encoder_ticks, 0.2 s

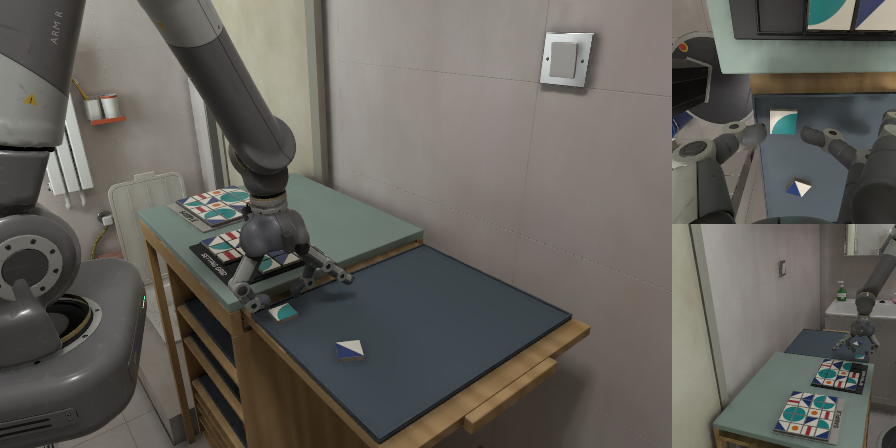R joints -32 16 0 137 -8 30 8, 374 195 866, 3 1 -100, 96 29 3, 41, tips 0 -33 158, 30 125 157, 0 31 160, -30 123 158. Torso joints 725. Base. Camera 285 -550 1341, 23 88 -41, 96 -27 -3
1680,2227,2045,3602,1957,2389,2136,41,0,-33,158,30,125,157,0,31,160,-30,123,158,725,0,0,2048

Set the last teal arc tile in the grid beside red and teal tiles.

1678,2249,2041,3605,1959,2358,2148,41,0,-33,158,30,125,158,0,31,160,-30,125,156,725,0,0,2048
